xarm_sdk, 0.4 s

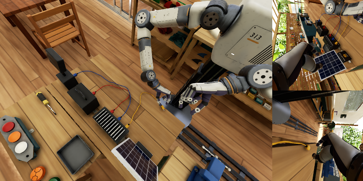R 336 -202 56, 54 47 -70, -66 75 0, 19, tips 15 23 124, 16 70 125, 6 44 74, -10 41 66, -21 39 59. L 477 -140 372, 71 -1 -70, 9 99 9, 18, tips 15 -24 124, 15 -70 126, 7 -44 74, -10 -40 66, -21 -39 60. Base. Camera 737 -257 791, -45 -18 -87, -51 85 9
right.set_servo_cartesian([336.5, -202.2, 56.2, -179.7, 45.8, -138.4])
right.set_gripper_position(165)
right.move_thumb(15.2, 23.2, 124.2)
right.move_index(15.6, 70.2, 125.2)
right.move_middle(5.8, 43.5, 73.8)
right.move_ring(-10.0, 40.7, 66.2)
right.move_little(-21.1, 39.4, 59.4)
left.set_servo_cartesian([476.8, -139.6, 372.1, 173.0, 44.9, 169.6])
left.set_gripper_position(161)
left.move_thumb(15.1, -23.7, 124.1)
left.move_index(15.2, -70.2, 125.7)
left.move_middle(6.5, -43.5, 73.8)
left.move_ring(-9.8, -40.4, 66.1)
left.move_little(-21.2, -39.0, 59.5)
base.move(0.0, 0.0, 0.0)

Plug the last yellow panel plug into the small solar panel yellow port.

right.set_servo_cartesian([336.7, -199.3, 21.8, -180.5, 45.5, -127.5])
right.set_gripper_position(118)
right.move_thumb(15.2, 27.2, 124.2)
right.move_index(15.6, 66.2, 125.2)
right.move_middle(6.2, 43.6, 73.8)
right.move_ring(-10.0, 40.6, 65.8)
right.move_little(-20.8, 39.4, 59.3)
left.set_servo_cartesian([476.9, -139.6, 372.1, 173.0, 44.9, 169.6])
left.set_gripper_position(160)
left.move_thumb(15.6, -23.3, 124.2)
left.move_index(15.2, -69.8, 125.7)
left.move_middle(6.5, -43.6, 73.3)
left.move_ring(-9.9, -40.5, 66.1)
left.move_little(-20.9, -38.9, 59.5)
base.move(0.0, -0.1, 0.0)
